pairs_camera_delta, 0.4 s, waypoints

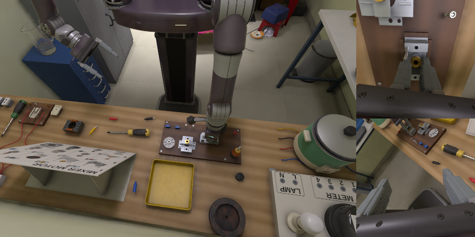R -282 -211 702, 76 58 29, -61 79 2, 94. L 137 78 750, 4 49 87, 29 -84 46, 19. Base. Camera 738, -4 -50 -87

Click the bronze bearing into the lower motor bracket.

R: position x=+0 y=+0 z=+0 rotation rx=-0.1 ry=+0.0 rz=+0.0 | L: position x=+0 y=+1 z=+1 rotation rx=-0.8 ry=-7.4 rz=-13.7 grip=-19 | base forward=+0 left=+0 turn_left=+0.0
